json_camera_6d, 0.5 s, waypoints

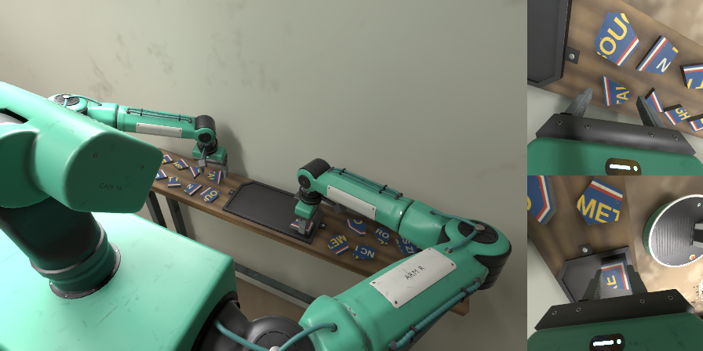R 131 151 922, -1 73 68, -49 59 -65, 44. L -186 -12 1106, 1 65 76, -97 -17 16, 83. Base. Camera 780, 0 -74 -68
{"right": {"position": [0.131, 0.151, 0.922], "rotation": [0.874, 0.339, -0.347, -0.485, 0.590, -0.646], "gripper": 0.044}, "left": {"position": [-0.186, -0.012, 1.106], "rotation": [-0.234, 0.739, -0.632, -0.972, -0.168, 0.164], "gripper": 0.083}, "base": [0.000, 0.000, 0.000]}

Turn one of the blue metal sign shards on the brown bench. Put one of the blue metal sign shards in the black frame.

{"right": {"position": [0.132, 0.150, 0.922], "rotation": [0.873, 0.341, -0.349, -0.487, 0.589, -0.645], "gripper": 0.038}, "left": {"position": [-0.181, -0.012, 1.105], "rotation": [-0.757, 0.574, -0.314, -0.635, -0.531, 0.561], "gripper": 0.083}, "base": [0.000, 0.000, 0.000]}
